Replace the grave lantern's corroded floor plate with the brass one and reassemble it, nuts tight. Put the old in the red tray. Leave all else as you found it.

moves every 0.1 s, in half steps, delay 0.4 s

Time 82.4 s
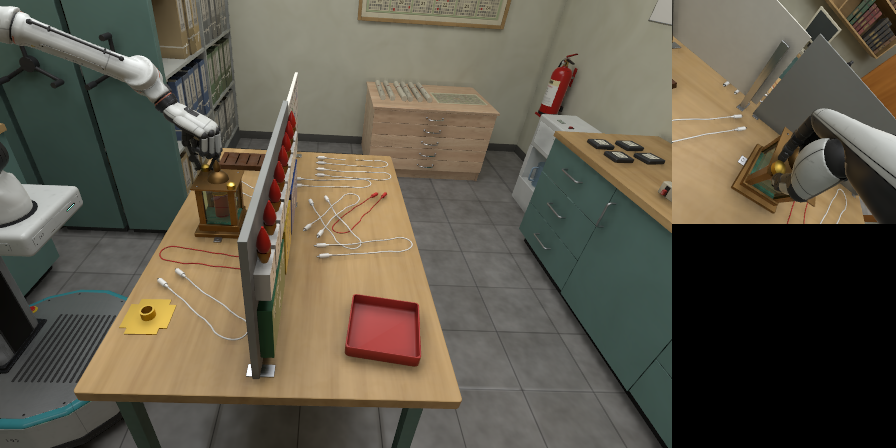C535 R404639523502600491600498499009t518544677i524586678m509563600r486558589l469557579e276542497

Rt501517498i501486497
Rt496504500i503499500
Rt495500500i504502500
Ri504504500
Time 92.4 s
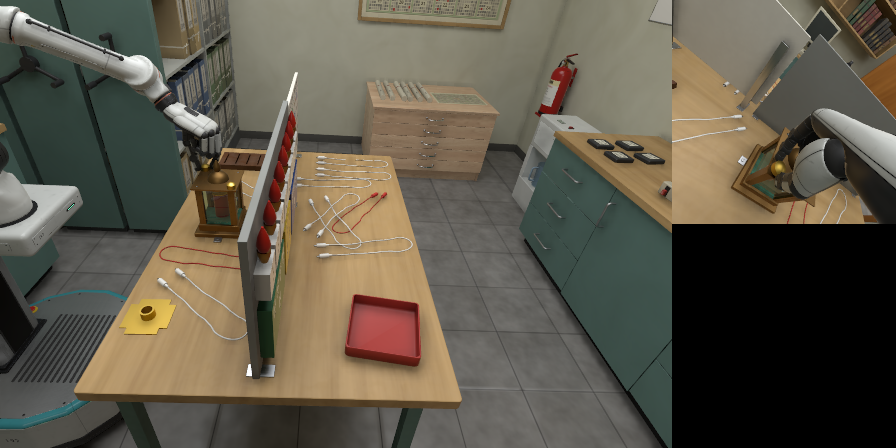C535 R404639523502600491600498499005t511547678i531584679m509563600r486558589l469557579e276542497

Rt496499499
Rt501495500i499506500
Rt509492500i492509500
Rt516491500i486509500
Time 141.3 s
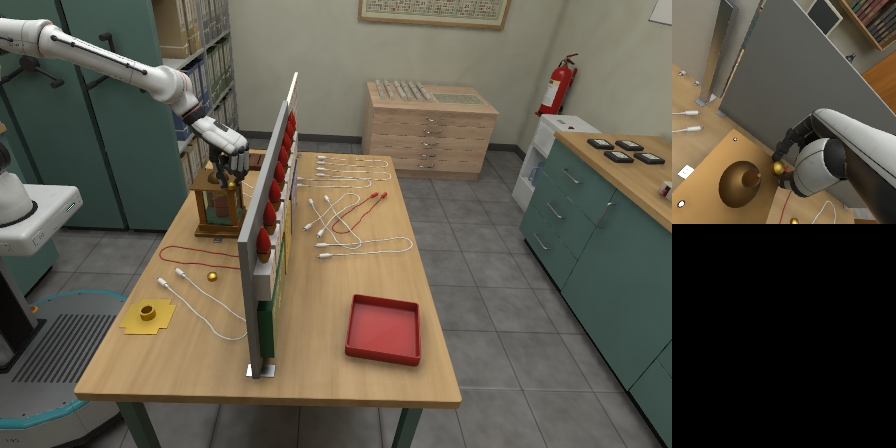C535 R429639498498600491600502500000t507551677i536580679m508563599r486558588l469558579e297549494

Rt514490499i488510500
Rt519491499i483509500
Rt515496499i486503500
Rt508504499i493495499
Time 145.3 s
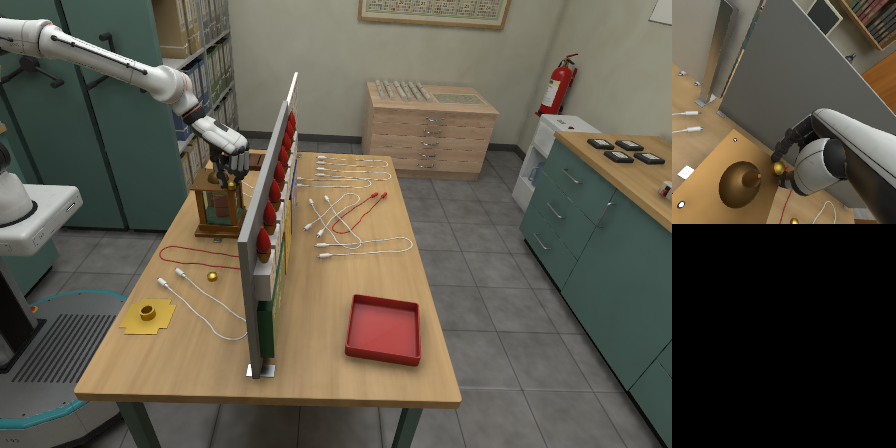C535 R429639498498600491600502500000t505550677i538579678m508563599r486558588l469558579e297549494

Rt519492500i483508500
Rt514497500i488502500
Rt507506499i495494499
Rt502514497i500486497
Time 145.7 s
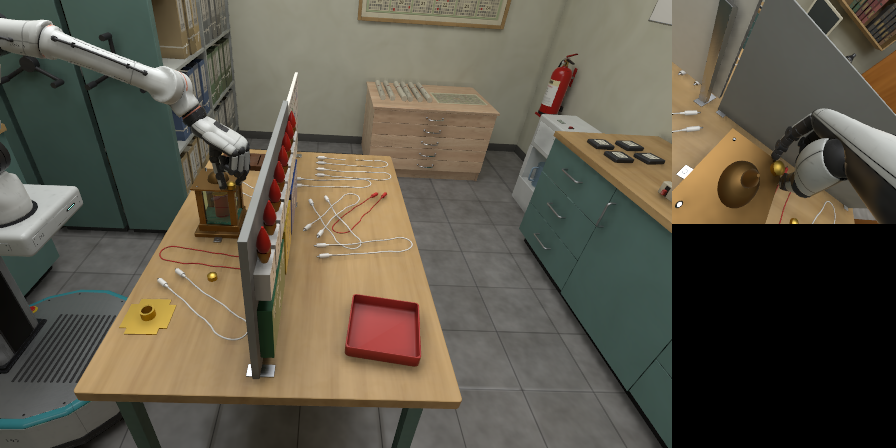C535 R429639498498600491600502500008t506546677i536586678m508563599r486558588l469558579e297549494

Rt501517497i502483497
Rt497515497i502485497
Ri503485496
Rt496515496i504485495
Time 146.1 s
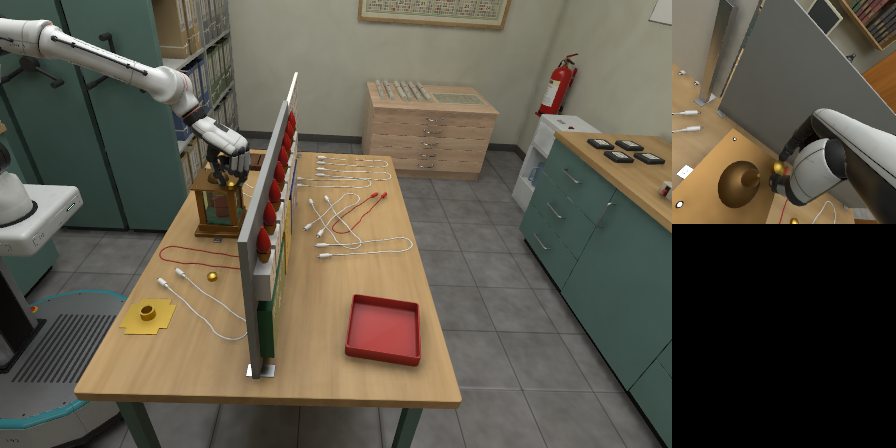C535 R429639498498600491600502500012t523543676i522588678m508563599r486558588l469558579e297549494

Rt496517496i506485495
Rt495518496i506484495
Rt496519496i505483495
Rt498520497i503483496
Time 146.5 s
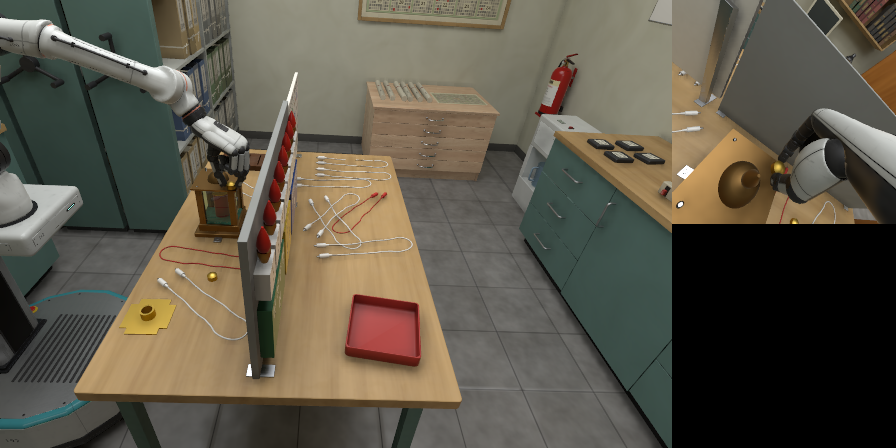C535 R429639498498600491600502500010t521544677i523586679m508563599r486558588l469558579e297549494

Rt501519497i502483495
Rt503519497i500484495
Rt496503500i504499500
Rt495499500i505503500
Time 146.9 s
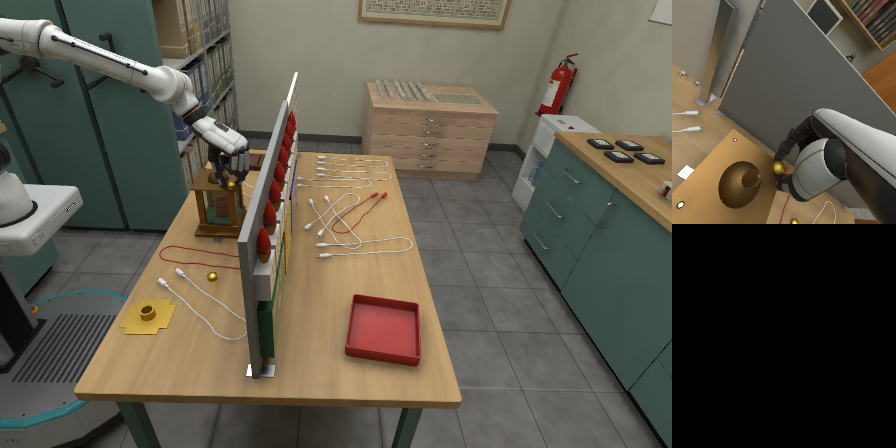C535 R429639498498600491600502500005t511547677i532583678m508563599r486558588l469558579e297549494

Rt496498500i503504500
Rt503494500i498507500
Rt512491500i490510501
Rt518491500i483509501
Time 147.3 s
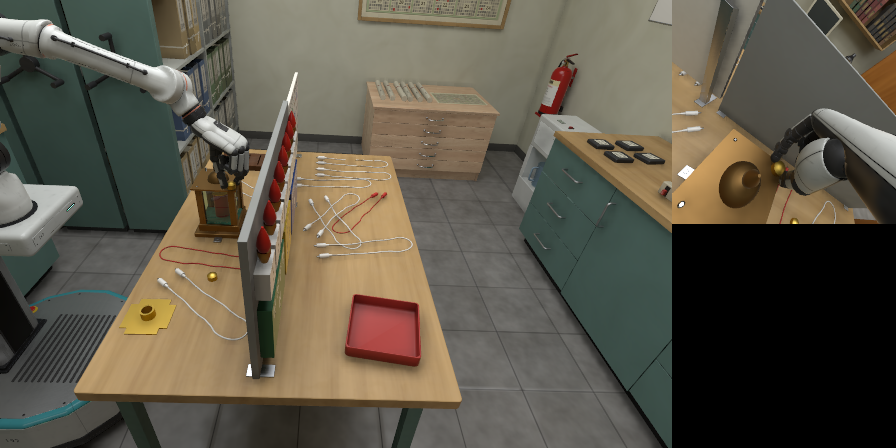C535 R429639498498600491600502500000t504551677i538579678m508563599r486558588l469558579e297549494

Rt517495499i485504500
Rt510502499i492497499
Rt504511498i499489498
Rt501516497i502484496
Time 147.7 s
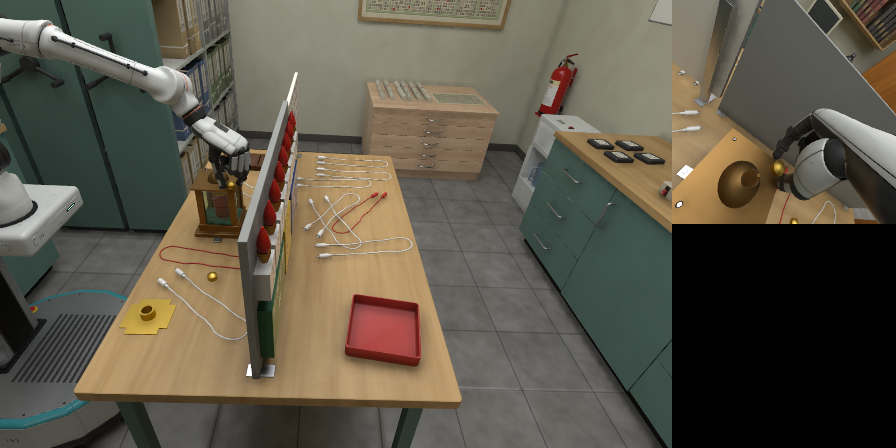C535 R429639498498600491600502500011t510544677i534588679m508563599r486558588l469558579e297549494

Rt497515497i502485496
hold
Rt496515496i503485496
Rt496516496i505485495
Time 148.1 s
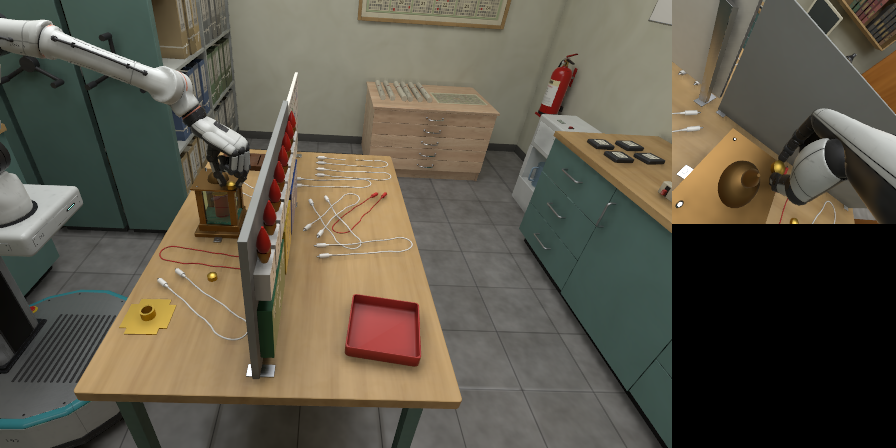C535 R429639498498600491600502500010t523543676i523587678m508563599r486558588l469558579e297549494

Rt496517496i506484495
Rt496518496i505484495
Rt498519497i504483496
Rt499520497i502483496
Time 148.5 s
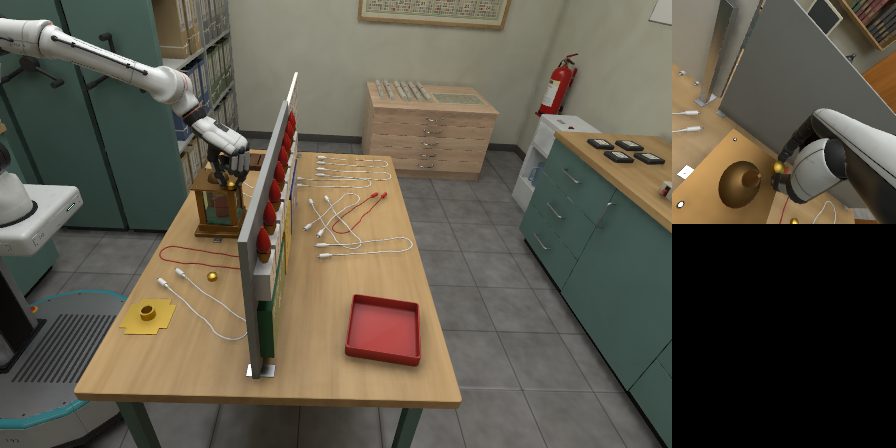C535 R429639498498600491600502500009t519544677i524586678m508563599r486558588l469558579e297549494

Ri501483495
Rt496504500i504498500
Rt495501500i505501500
Rt495500500i504503500
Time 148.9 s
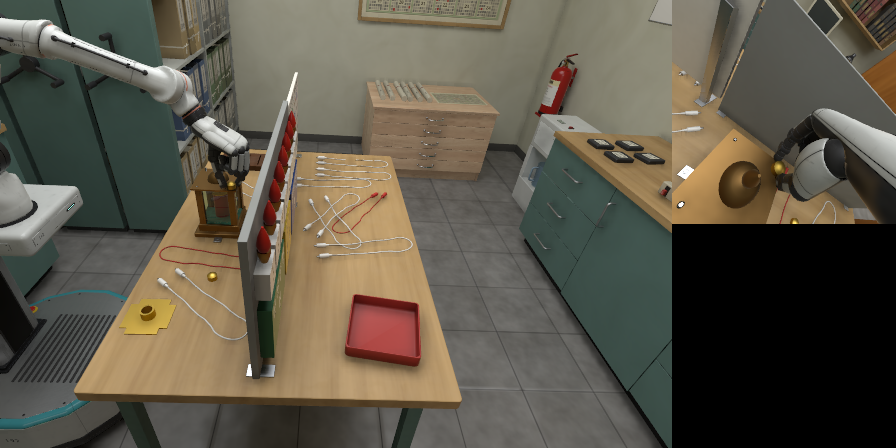C535 R429639498498600491600502500004t510547677i534582678m508563599r486558588l469558579e297549494

Rt500496500i500506500
Rt508492499i492510500
Rt516490499i485510500
Rt518493499i483507500
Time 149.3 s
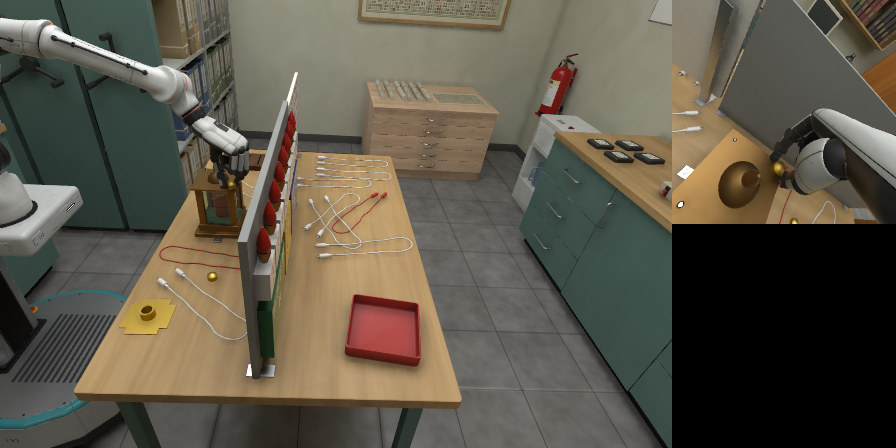C535 R429639498498600491600502500000t503550677i540579678m508563599r486558588l469558579e297549494

Rt513499500i490500500
Rt506508499i496492499
Rt502515498i501484497
Rt501516497i502484497
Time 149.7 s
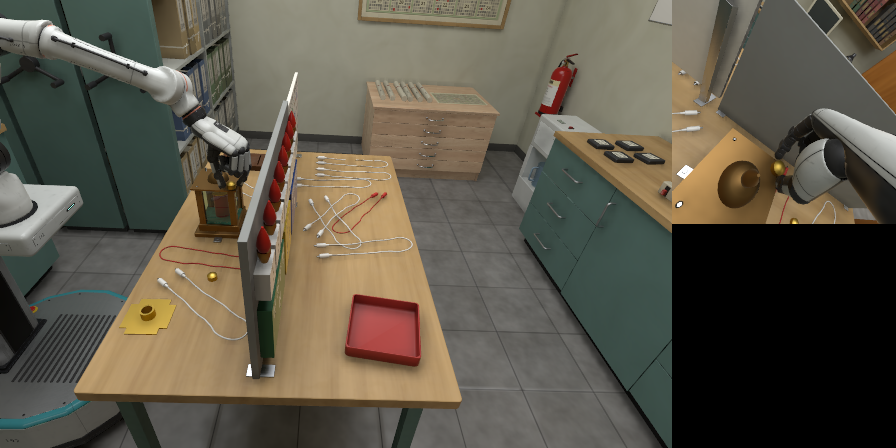C535 R429639498498600491600502500013t514542676i529590678m508563599r486558588l469558579e297549494

Rt497514496i502485496
Rt496515496i503486495
Rt495515496i504485495
Rt496517496i506485495
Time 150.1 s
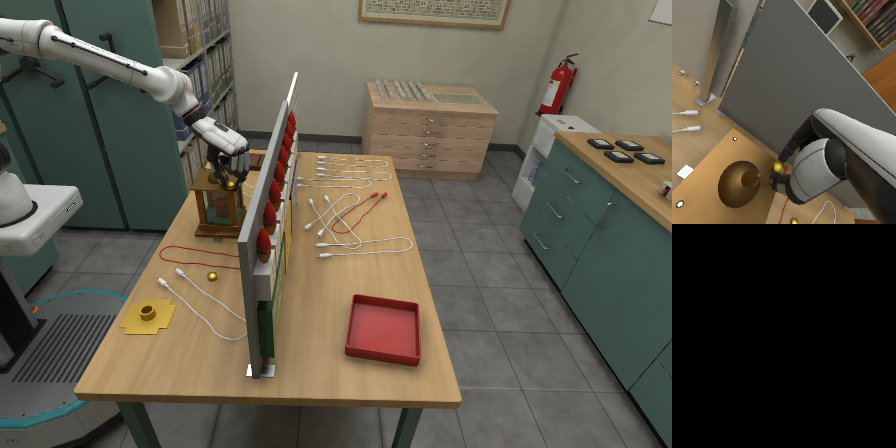C535 R429639498498600491600502500010t523544677i522587678m508563599r486558588l469558579e297549494

Rt496518496i506484495
Rt497519497i506484496
Rt498520497i503483496
Rt500520497i501483496
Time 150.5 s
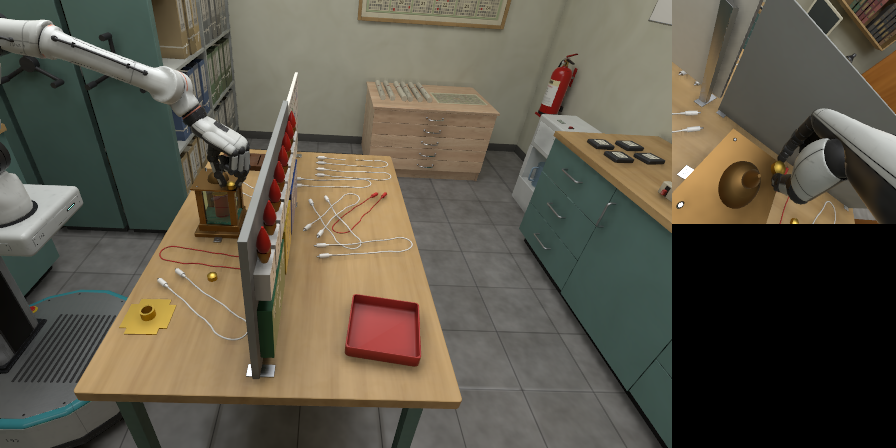C535 R429639498498600491600502500009t518544677i525586678m508563599r486558588l469558579e297549494

hold
Rt496502500i504500500
Rt495499500i505503500
Rt497498500i503505500
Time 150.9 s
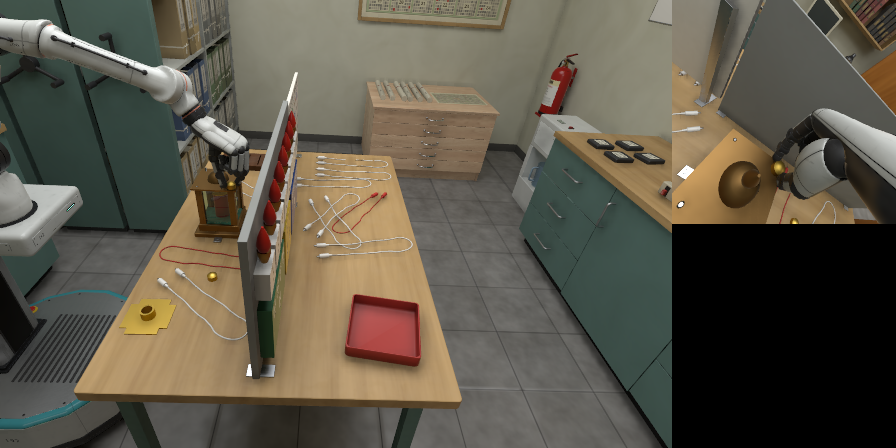C535 R429639498498600491600502500003t509548677i535581679m508563599r486558588l469558579e297549494

Rt504494500i496508500
Rt513491499i488510500
Rt519491499i483509500
Rt515496499i486503500
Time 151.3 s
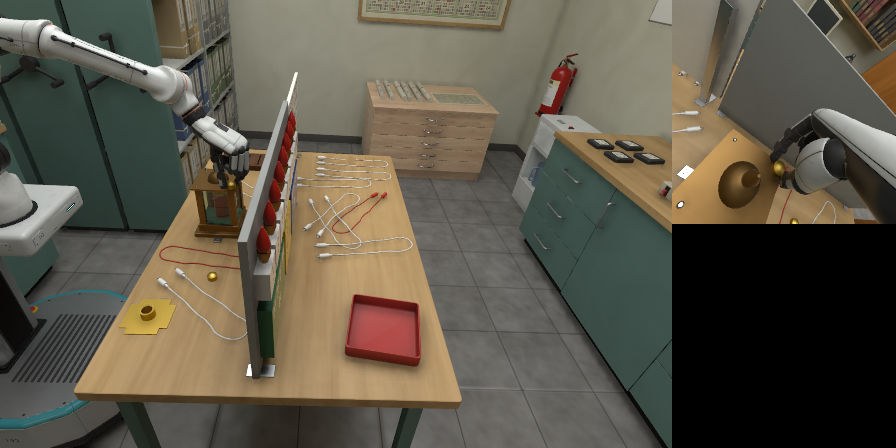C535 R429639498498600491600502500001t503550677i540580678m508563599r486558588l469558579e297549494

Rt508504499i493495499
Rt503512498i500487498
Rt501516497i502483496
Rt498515497i502485496
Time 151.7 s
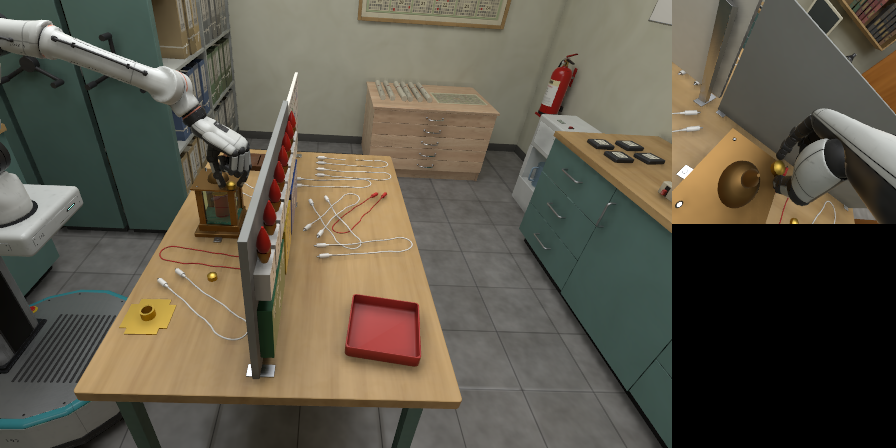C535 R429639498498600491600502500015t518541676i526591678m508563599r486558588l469558579e297549494

Rt497514497i503486496
Rt496515497i504485496
Rt496516496i505485495
Rt496517496i506484495
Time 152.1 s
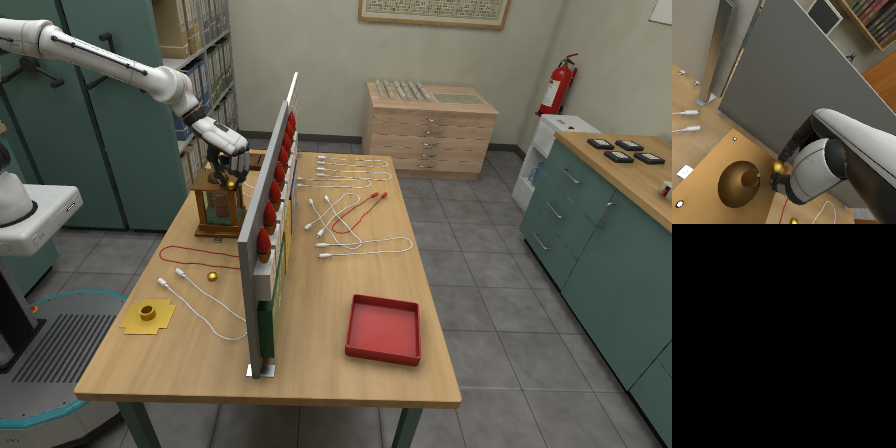C535 R429639498498600491600502500010t522544676i522586678m509563599r486558588l469558579e297549494

Rt496519496i505484495
Rt498520497i504483496
Rt500520497i502483495
Ri500484495
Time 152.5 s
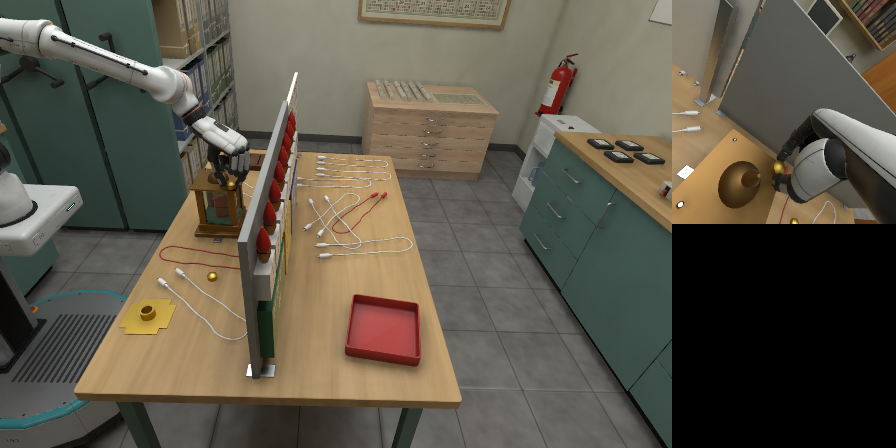C535 R429639498498600491600502500009t517545677i526586678m508563599r486558588l469558579e297549494

Rt497503500i504499500
Rt496499500i505502500
Rt496498500i504503500
Rt501495500i498506500
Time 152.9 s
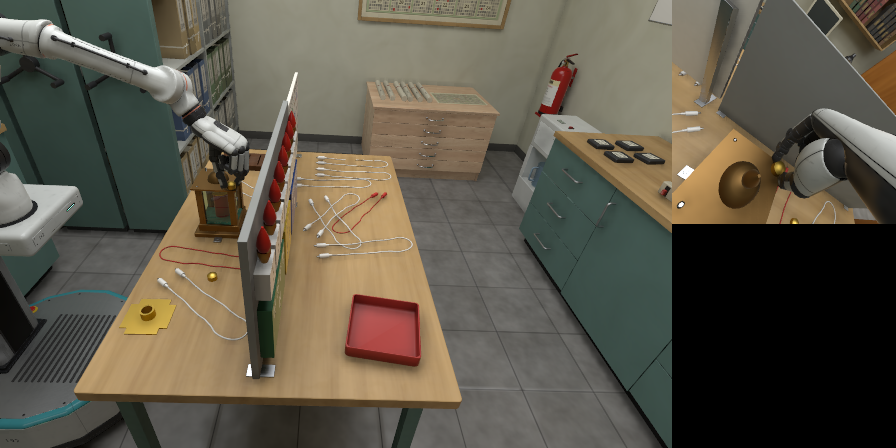C535 R429639498498600491600502500000t507550677i536580678m508563599r486558588l469558579e297549494

Rt510491500i491510501
Rt517491500i484510501
Rt517493500i484506500
Rt511500499i490499499
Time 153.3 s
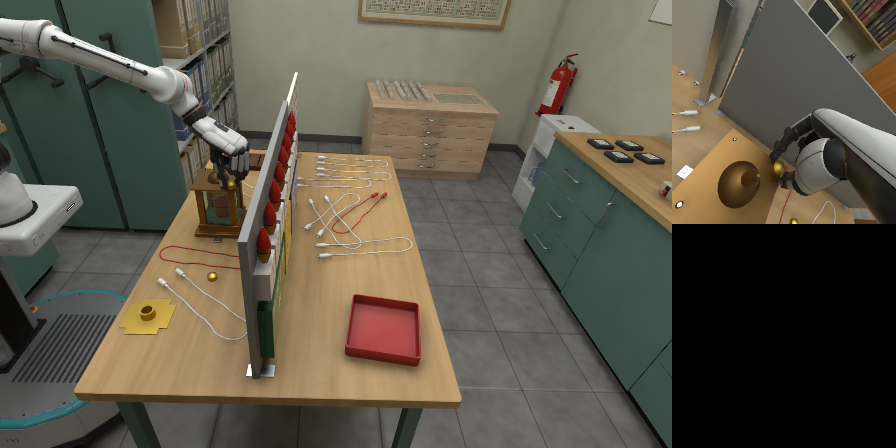C535 R429639498498600491600502500001t502550677i541580678m508563599r486558588l469558579e297549494

Rt505509498i497490498
Rt502516497i502484497
Rt498516497i503484497
Rt497515497
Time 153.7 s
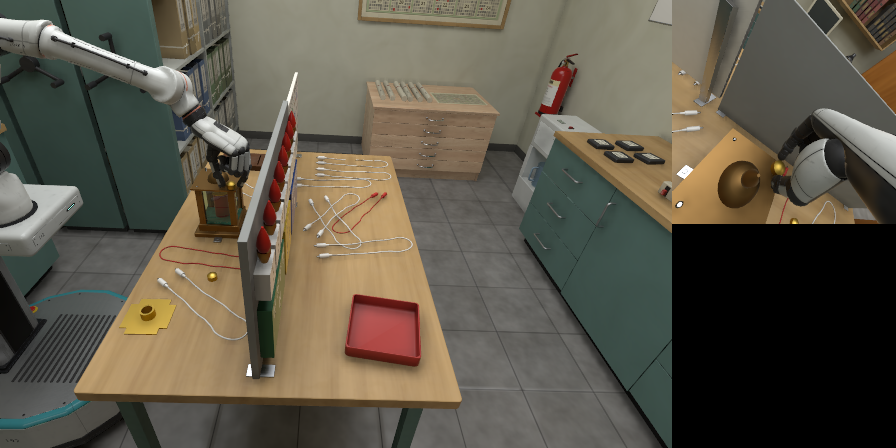C535 R429639498498600491600502500016t521540677i523591678m508563599r486558588l469558579e297549494

Rt496515496i503485495
Rt497516496i504485495
Rt497517496i505485495
Rt497518496i505484495
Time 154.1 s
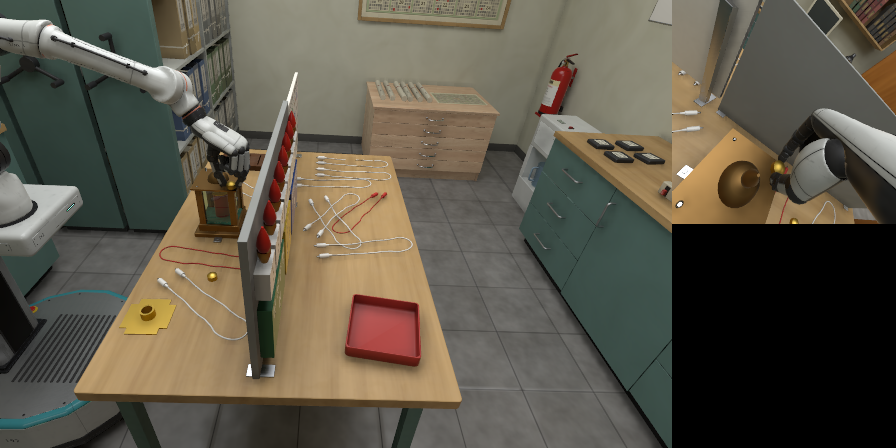C535 R429639498498600491600502500010t522544677i523586679m508563599r486558588l469558579e297549494

Rt498519497i505484496
Rt499520497i503483495
Rt501520497i501483495
Rt505514498i499488496
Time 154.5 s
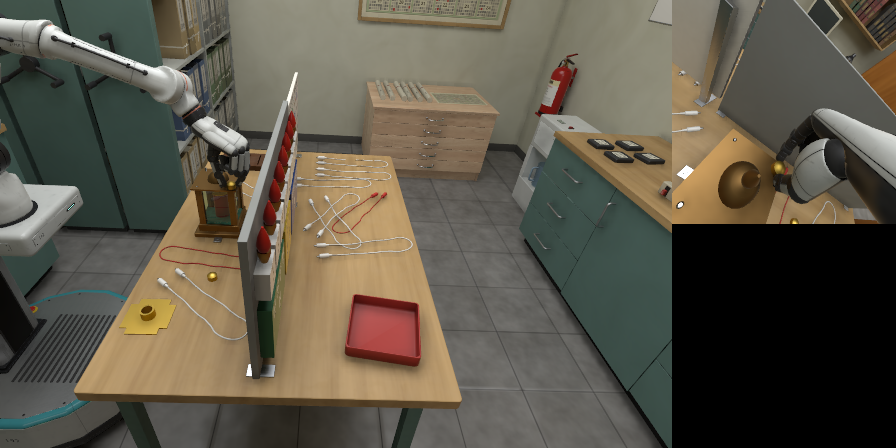C535 R429639498498600491600502500008t515545677i528585678m508563599r486558588l469558579e297549494

Rt503508499i500493498
Rt498501500i503500500
Rt495499500i504503501
Rt498496499i500506500
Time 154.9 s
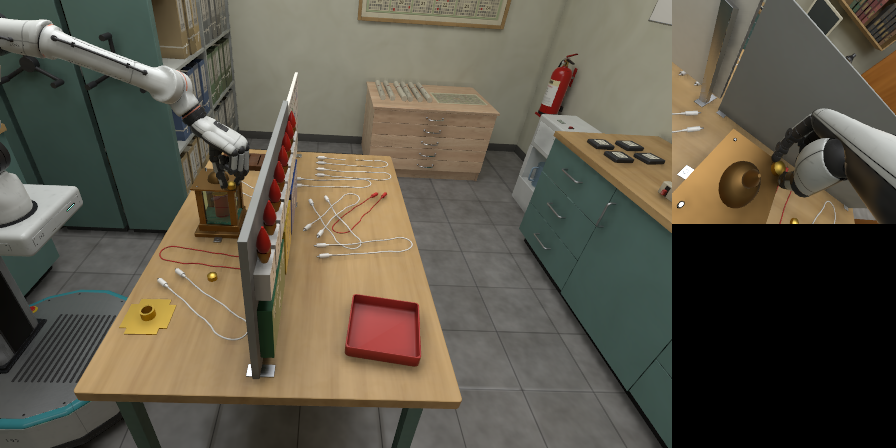C535 R429639498498600491600502500000t506551677i537579678m508563599r486558588l469558579e297549494

Rt506492499i494510500
Rt514491500i487510500
Rt517492500i485507500
Rt498501500i501499500
